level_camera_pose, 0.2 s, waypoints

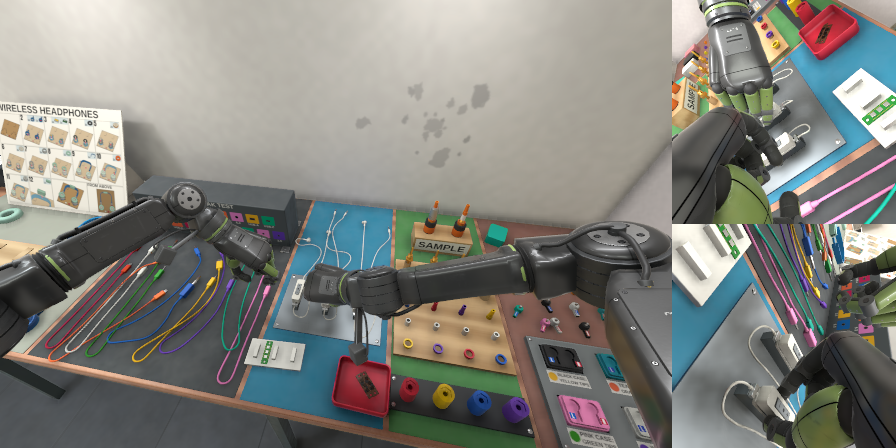R -20 549 370, 7 86 50, -98 -3 20, 6, tips 16 31 124, 16 60 125, 7 45 62, -10 43 56, -22 41 50. L -168 507 375, 4 100 1, -98 4 19, 14, tips 17 -26 106, 17 -68 107, 7 -43 74, -10 -40 66, -21 -39 59. Base. Camera 584, 0 67 74, 100 0 0
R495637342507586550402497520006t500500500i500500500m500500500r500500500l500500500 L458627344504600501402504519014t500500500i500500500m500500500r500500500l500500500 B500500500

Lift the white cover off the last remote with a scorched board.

R495637342507586550402497520000t501505499i501494498r500499501 L458627344504600500402504518014r500499499l500499499
